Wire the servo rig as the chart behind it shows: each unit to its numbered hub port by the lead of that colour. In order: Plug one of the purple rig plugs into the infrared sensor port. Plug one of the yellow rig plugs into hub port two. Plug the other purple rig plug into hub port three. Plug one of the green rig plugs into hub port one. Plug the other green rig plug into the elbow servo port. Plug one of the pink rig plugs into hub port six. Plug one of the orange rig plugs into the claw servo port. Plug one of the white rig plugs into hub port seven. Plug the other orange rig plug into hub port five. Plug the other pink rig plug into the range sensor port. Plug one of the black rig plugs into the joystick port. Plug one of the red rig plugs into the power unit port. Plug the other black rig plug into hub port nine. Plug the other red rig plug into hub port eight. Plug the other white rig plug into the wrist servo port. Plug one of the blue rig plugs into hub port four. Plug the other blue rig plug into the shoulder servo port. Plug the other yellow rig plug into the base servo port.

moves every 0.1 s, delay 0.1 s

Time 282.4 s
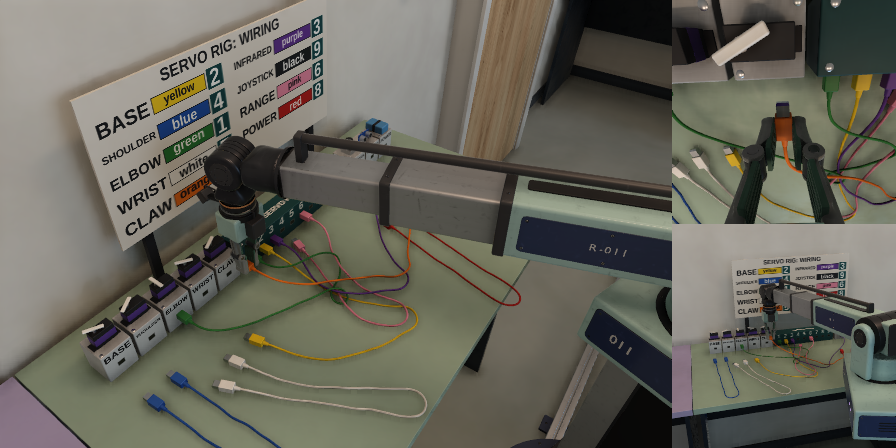C540 R456682433501600500559500580015e480622425

R496524500
R499511501
hold
hold
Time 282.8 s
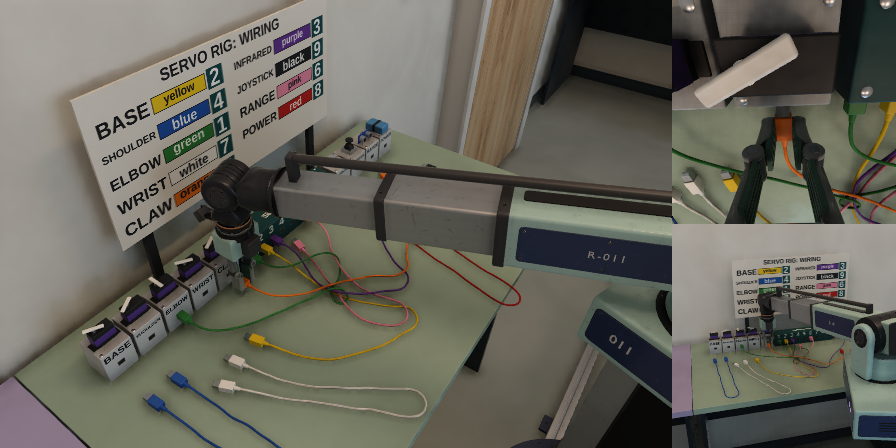C540 R454691433500600500559500581015e477631424

R497500502
R494500504
R492500505
R493500505
R493500505
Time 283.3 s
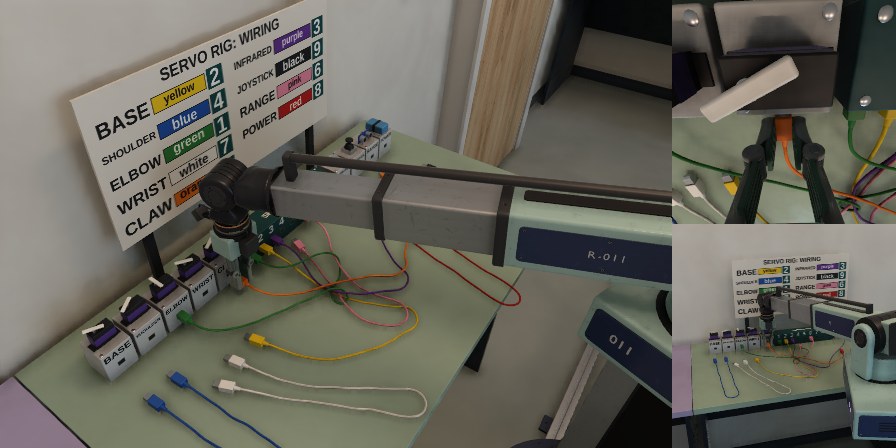C540 R453691434500600500559500581015e476631425

R493500506
R492500506
R491500506
R491500506
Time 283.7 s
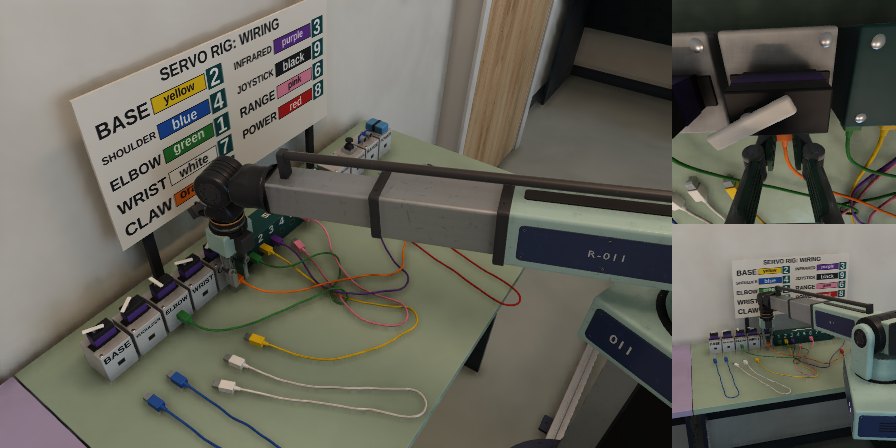C540 R451691435501600500559500581015e473631427

R491500506
R491500506
R494500503
R498500501
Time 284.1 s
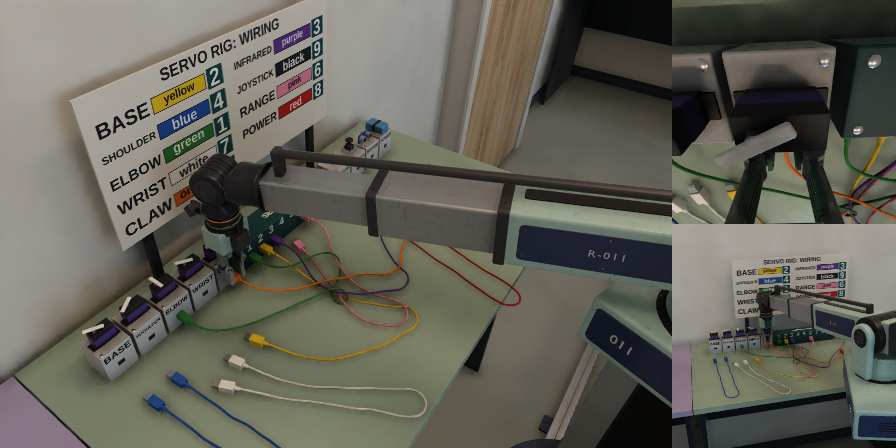C540 R449691437502600499559500581015e471631428

R501500499
R501500498
hold
hold
